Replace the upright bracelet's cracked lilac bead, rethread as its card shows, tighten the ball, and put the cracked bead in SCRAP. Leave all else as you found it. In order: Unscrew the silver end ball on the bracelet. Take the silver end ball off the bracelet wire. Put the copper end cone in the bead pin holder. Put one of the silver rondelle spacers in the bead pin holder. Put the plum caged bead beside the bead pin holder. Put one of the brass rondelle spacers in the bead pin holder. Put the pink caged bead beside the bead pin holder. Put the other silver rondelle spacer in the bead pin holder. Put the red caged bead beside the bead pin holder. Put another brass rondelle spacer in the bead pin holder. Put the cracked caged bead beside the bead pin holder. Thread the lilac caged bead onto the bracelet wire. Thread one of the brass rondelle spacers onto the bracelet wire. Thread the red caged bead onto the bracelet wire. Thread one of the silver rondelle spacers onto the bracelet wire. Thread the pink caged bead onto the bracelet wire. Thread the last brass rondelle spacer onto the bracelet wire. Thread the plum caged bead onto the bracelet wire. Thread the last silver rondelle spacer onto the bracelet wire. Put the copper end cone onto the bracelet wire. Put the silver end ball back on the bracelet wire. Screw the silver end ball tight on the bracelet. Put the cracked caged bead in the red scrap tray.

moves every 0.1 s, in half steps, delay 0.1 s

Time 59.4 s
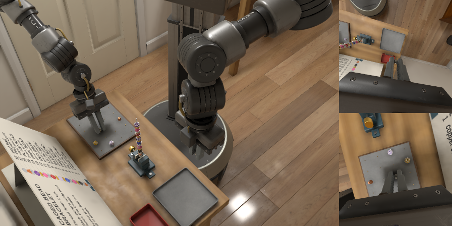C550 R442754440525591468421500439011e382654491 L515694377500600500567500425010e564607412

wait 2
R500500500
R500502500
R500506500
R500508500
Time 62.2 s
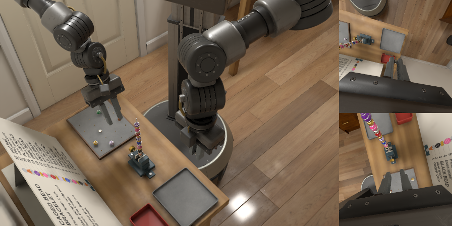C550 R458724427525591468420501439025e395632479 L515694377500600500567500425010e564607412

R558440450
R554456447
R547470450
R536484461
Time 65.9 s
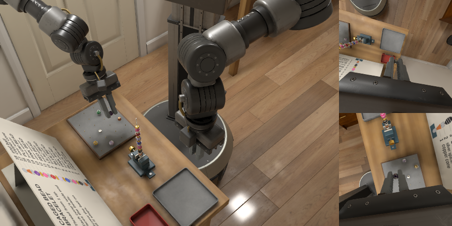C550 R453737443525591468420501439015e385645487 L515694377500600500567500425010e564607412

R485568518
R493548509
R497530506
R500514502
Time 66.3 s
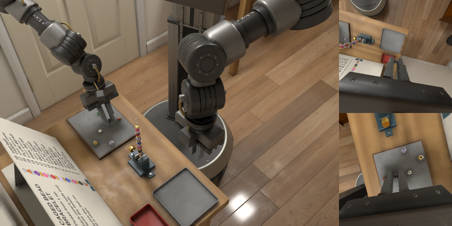C550 R450752447525591468420501439015e383655491 L515694377500600500567500425010e564607412

R500506500500500502500
hold
hold
hold
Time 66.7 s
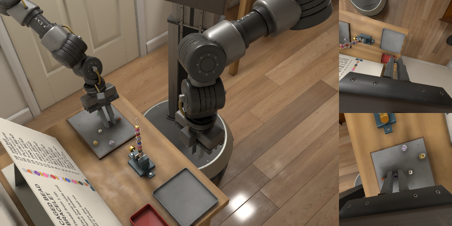C550 R449754447525591468420500439015e384657491 L515694377500600500567500425010e564607412

R502500500
R502502500
R500506500
R500508500
R500508502
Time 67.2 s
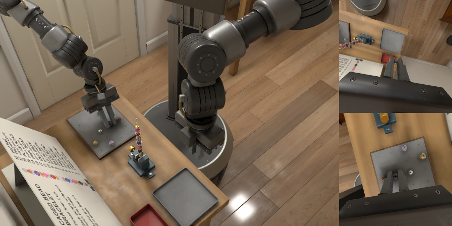C550 R450755447524591468420500439015e384657491 L515694377500600500567500425010e564607412

R500506500
hold
hold
hold
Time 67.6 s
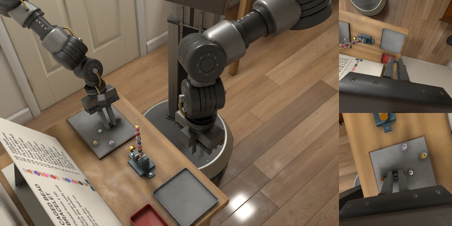C550 R450756447524591468420500439015e384658491 L515694377500600500567500425010e564607412

R500500500500500500510
hold
hold
hold
R500494500
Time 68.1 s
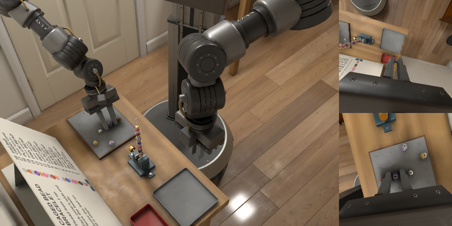C550 R450756447524591468420500439025e384658491 L515694377500600500567500425010e564607412

R500484502
R502466498
R507448493
R515434482
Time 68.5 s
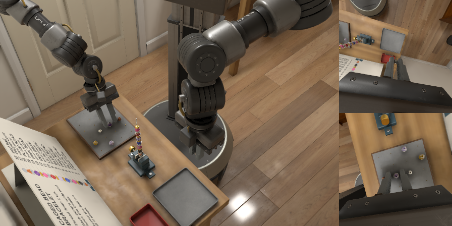C550 R450751446525591468420500439025e383656491 L515694377500600500567500425010e564607412

R523430469
R532430456500500500500
R540426447
R545422442e547438456
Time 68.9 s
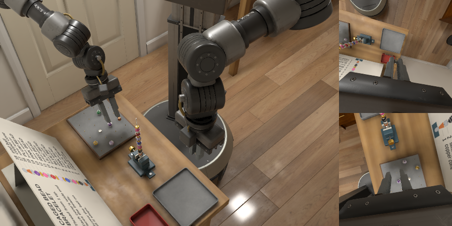C550 R455737439525591467420500439025e386646486 L515694377500600500567500425010e564607412

R549416436e553432457 Le502500500
R549418436e554436463
R547420436
R547432438
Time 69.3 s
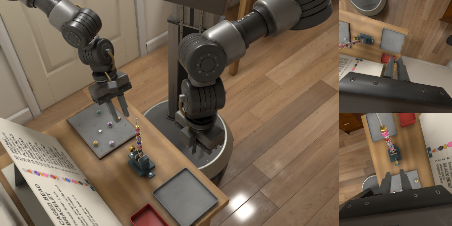C550 R465720426525591467420500440025e397633477 L516694377500600500567500425010e564607412

R550442432
R547460438
R540478449
R529490464
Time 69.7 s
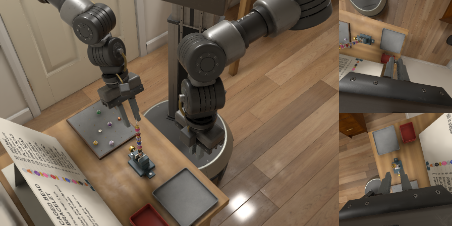C550 R475710413525591468420500439025e409626471 L515694377500600500567500425010e564607412

R515496478
R505498491
R501500496
hold
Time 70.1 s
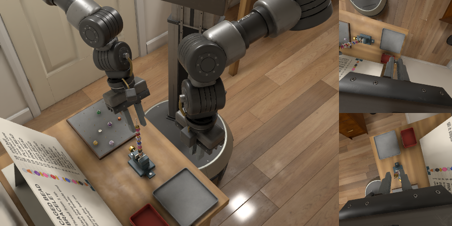C550 R478709409524591468420500440025e415626469 L516694377500600500567500425010e564608412

hold
hold
R500500502500500500483
hold
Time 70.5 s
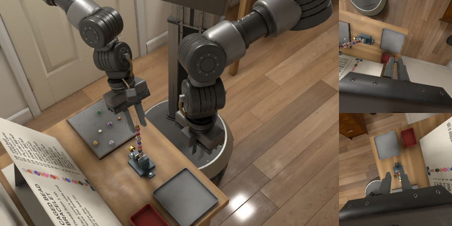C550 R478709409525591467420500440025e415626469 L516694377500600500567500425010e564608412

hold
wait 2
R500500500500500500496
R500496500500500500504
R500492500
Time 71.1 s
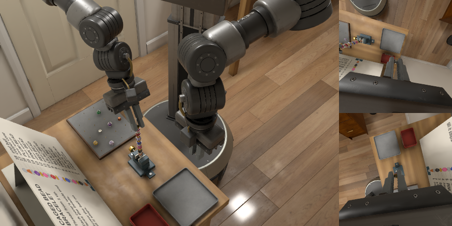C550 R478709409525591467420500440011e415626469 L515694377500600500567500425010e564608412

R500478500
R500462500
R500446500
R500438502
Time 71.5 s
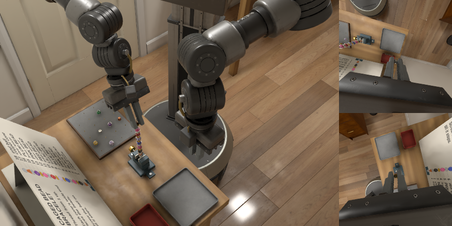C550 R478705409525591467420500440011e415623469 L515694377500600500567500425010e564608412

R499440504
R497452510
R491470523
R484490540
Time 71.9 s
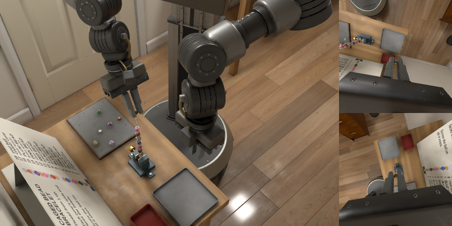C550 R477693410524591467420500440011e414616471 L516694377500600500567500425010e564608412

R478514553e457498518
R475534563
R473554565
R476574559
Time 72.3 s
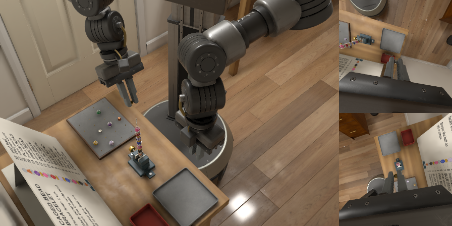C550 R473695420524591467420500440011e407615474 L515694377500600500567500425010e564607412

R479586552 L500500500
R481594548
R483598546
R481600546e476572511
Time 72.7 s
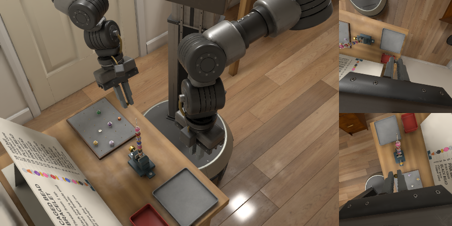C550 R469712431525591468420500440011e399627477 L515694377500600500567500425010e564607412

R481600548e476572515
R481598546
R484596542
R487594537
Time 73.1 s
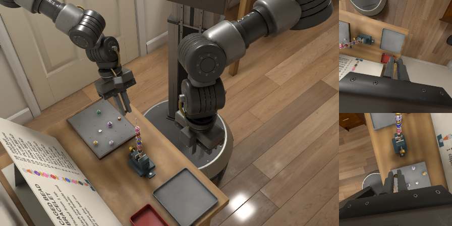C550 R465732440524591468420500440011e394642479 L515694377500600500567500425010e564607412

R488584527
R492570517
R495550509
R499530504
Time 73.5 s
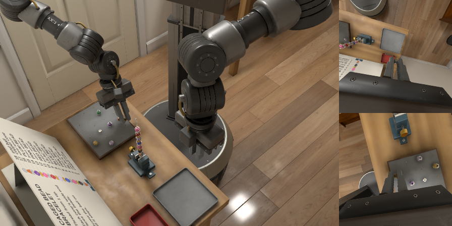C550 R463750446525591468420500439011e392657484 L515694377500600500567500425010e564607412

R502514500
R500506500
hold
hold
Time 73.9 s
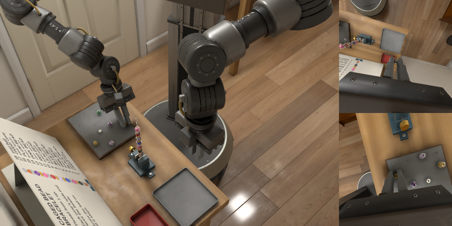C550 R463754447525591467420500440011e392660485 L515694377500600500567500425010e564607412

hold
R500500500
R502502500
R502506500
R500508500
R500506500
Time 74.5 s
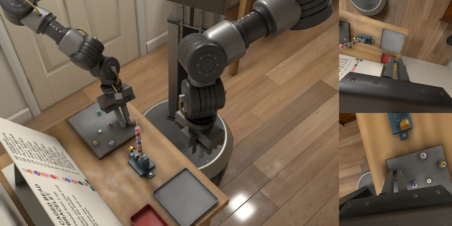C550 R463755447525591468420500440011e392661485 L515694377500600500567500425010e564607412

R500506502
hold
hold
hold
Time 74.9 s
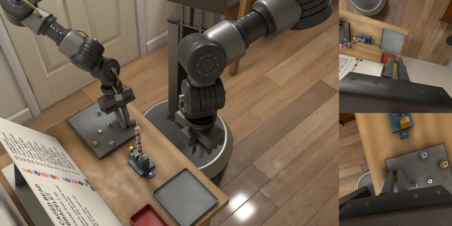C550 R463756447525591468420500439011e392662485 L515694377500600500567500425010e564607412

R500500500500500500514
hold
hold
hold
R500496500
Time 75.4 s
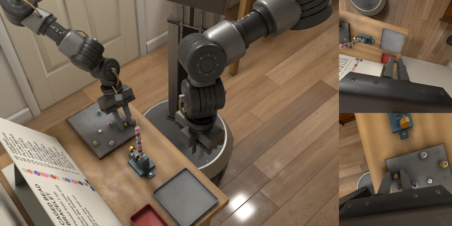C550 R463756447525591467420500440025e392662485 L515694377500600500567500425010e564607412

R500486500
R501466496e499470490
R503446490e498454486
R507432479e505444480
